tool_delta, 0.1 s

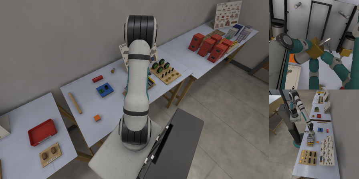R 39 742 661, -1 100 1, -100 -1 10, 24, tips 0 -20 145, 100 -33 140, 12 16 145, -12 16 145, -89 -29 145. Base. Camera 1735, 0 81 59, 100 0 0

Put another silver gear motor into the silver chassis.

R494449499501499461485t500512494i499501501m498491496r503489495l500500500
